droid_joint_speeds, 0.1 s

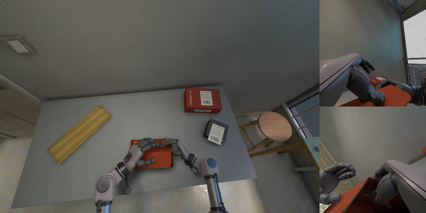R joints -15 1 93 106 -56 -35, 361 -15 166, 2 100 -9, 96 0 28, 5, tips 10 33 123, 21 50 123, 5 56 125, -12 62 123, -36 86 110. L joints -31 -7 126 76 -53 -47, 327 26 230, 27 -80 -53, -76 16 -63, 65, tips 20 -9 125, 24 -89 125, 5 -89 125, -15 -89 122, -36 -86 110. Torso joints 592. Base. Head 0 63. Camera 223 0 905, 45 0 -89, 0 -100 0

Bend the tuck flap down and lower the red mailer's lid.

[-0.01, 0.00, 0.00, 0.00, 0.00, 0.00, 1.00, 0.000, 0.000, 0.000, 0.000, 0.000, 0.000, 0.000, 0.000, 0.000, 0.000, 0.000, 0.000, 0.000, 0.000, 0.000, -0.02, -0.02, 0.17, -0.16, -0.16, 0.33, 0.17, -0.008, 0.010, 0.001, 0.000, 0.000, 0.000, 0.000, 0.000, 0.000, 0.000, 0.000, 0.000, 0.000, 0.000, 0.000, 0.001, 0.000, 0.000, 0.00, 0.00, 0.00]
